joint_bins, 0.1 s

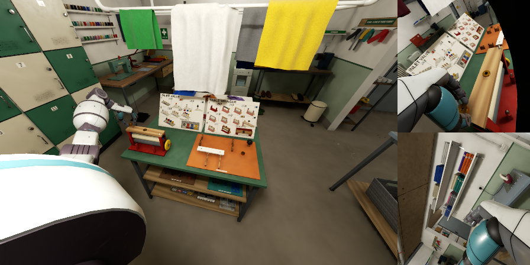R joints -28 20 50 136 53 -12 87, 398 -561 411, 91 39 15, 39 -92 3, 119, tips 21 -14 152, 30 130 154, 6 130 155. L joints 29 56 40 52 62 -92 -71, 461 930 194, 0 1 -100, -93 36 1, 21, tips 21 -38 153, 30 -80 155, 6 -79 154. Torso joints 539. Base. Head 37 39. Camera 136 53 748, 62 47 -63, 61 -79 0

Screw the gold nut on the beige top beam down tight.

129 128 128 128 127 127 128 255 128 128 128 128 128 128 128 128 128 121 123 134 141 119 137 151 46 128 129 127 128 127 128 128 127 128 128 128 128 128 128 128
